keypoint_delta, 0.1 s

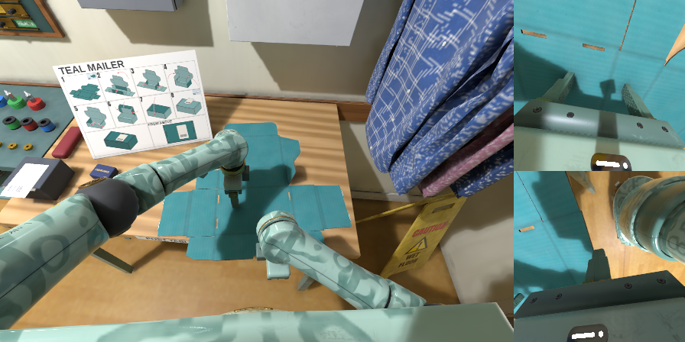R 44 628 166, 1 100 7, 4 6 -100, 0. L -66 642 381, -1 100 0, -3 0 100, 87. Base. Camera 1457, 0 81 58, 100 0 0

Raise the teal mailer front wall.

R500487496497495526496499526 L500511496500500507500501498 B500500500
